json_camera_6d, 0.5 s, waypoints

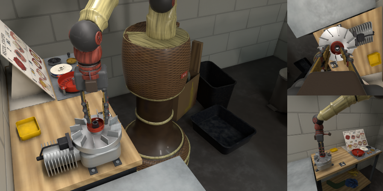R -151 68 860, 1 81 59, -99 9 -11, 41. Base. Camera 718, 0 -81 -58
{"arm": {"position": [-0.151, 0.068, 0.860], "rotation": [0.138, 0.582, -0.802, -0.990, 0.085, -0.108], "gripper": 0.041}, "base": [0.000, 0.000, 0.000]}

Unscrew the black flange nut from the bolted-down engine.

{"arm": {"position": [-0.155, 0.074, 0.853], "rotation": [-0.803, 0.355, -0.479, -0.596, -0.466, 0.654], "gripper": 0.041}, "base": [0.000, 0.000, 0.000]}
